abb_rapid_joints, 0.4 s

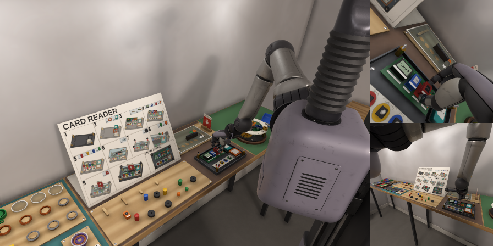R joints 149 68 -43 113 -24 32 -23, 293 -453 28, 0 0 -100, 87 -49 0, 11, tips 12 23 104, 12 56 105, 5 38 53, -8 36 47. Torso joints 838. Base. Camera 170 487 724, 25 -82 -52, -94 -32 6
MoveAbsJ [149.2,67.6,-42.8,113.1,-24.5,31.9,-23.3], vmax, fine, tool0;
g_MoveTo 11.3;
Set_thumb [12.2,22.8,104.3];
Set_index [12.5,55.8,105.3];
Set_middle [5.3,37.7,52.6];
Set_ring [-8.2,35.7,47.3];
Set_torso [838.3];
Set_base [0.0,0.0,0.0];

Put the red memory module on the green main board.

MoveAbsJ [147.7,69.5,-41.0,111.8,-24.1,32.0,-24.8], vmax, fine, tool0;
g_MoveTo 0.0;
Set_thumb [13.2,38.8,99.4];
Set_index [15.0,39.9,100.4];
Set_middle [5.3,37.7,52.5];
Set_ring [-8.2,35.8,47.3];
Set_base [-0.1,-0.1,0.0];
